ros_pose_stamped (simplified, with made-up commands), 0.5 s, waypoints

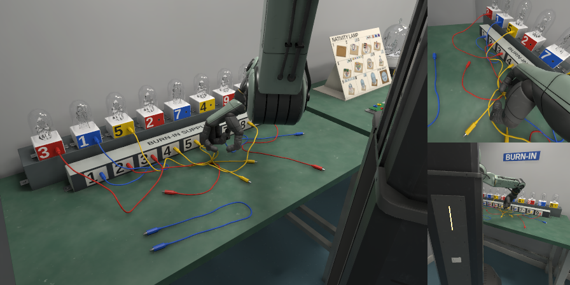R 286 -297 60, -21 33 -92, 98 6 -20, 13, tips 22 33 129, 23 79 131, 8 53 90, -13 48 79. Base. Camera 9 427 554, 34 -79 -51, -92 -39 0
pose: {position: {x: 0.2863, y: -0.2972, z: 0.0597}, orientation: {x: -0.684, y: -0.702, z: -0.045, w: 0.194}}
gripper: {position: 0.0133}
thumb: {thumb_x: 0.0220, thumb_y: 0.0335, thumb_z: 0.1292}
index: {index_x: 0.0231, index_y: 0.0793, index_z: 0.1309}
middle: {middle_x: 0.0084, middle_y: 0.0525, middle_z: 0.0896}
ring: {ring_x: -0.0131, ring_y: 0.0482, ring_z: 0.0794}
base: {forward: 0.0000, left: 0.0000, turn_left: 0.000}

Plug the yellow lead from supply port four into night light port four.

pose: {position: {x: 0.2522, y: -0.3029, z: 0.0452}, orientation: {x: -0.422, y: -0.888, z: -0.063, w: 0.172}}
thumb: {thumb_x: 0.0217, thumb_y: 0.0339, thumb_z: 0.1291}
index: {index_x: 0.0234, index_y: 0.0788, index_z: 0.1306}
middle: {middle_x: 0.0083, middle_y: 0.0525, middle_z: 0.0893}
ring: {ring_x: -0.0130, ring_y: 0.0483, ring_z: 0.0795}
base: {forward: -0.0001, left: 0.0000, turn_left: 0.000}
